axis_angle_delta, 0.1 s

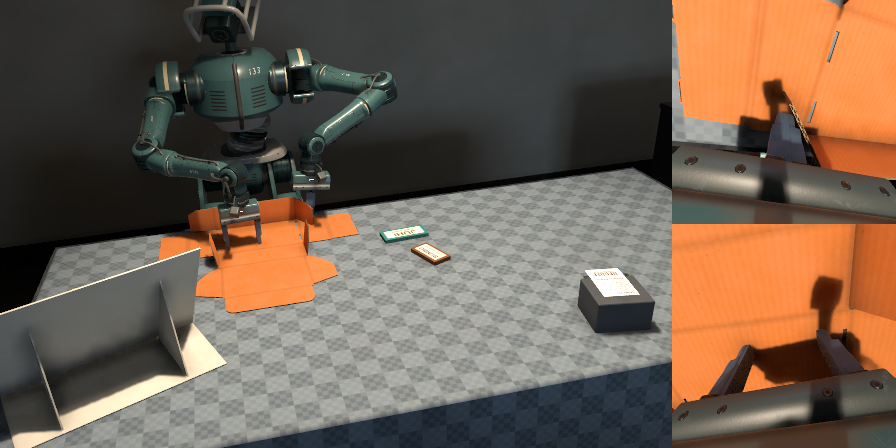R 520 -47 15, 1 0 -100, 10 -100 0, 79. L 421 164 39, 6 -11 -99, -2 -99 11, 0. Base. Camera 2188 -45 853, -89 14 -44, 19 98 -6

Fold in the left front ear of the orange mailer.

right position: -0.1 -0.4 -1.3; rotation: 0.26 0.94 0.20 0.5; gripper: 8.0
left position: 1.7 -3.8 -0.2; rotation: -0.21 0.98 0.00 5.2; gripper: 0.0
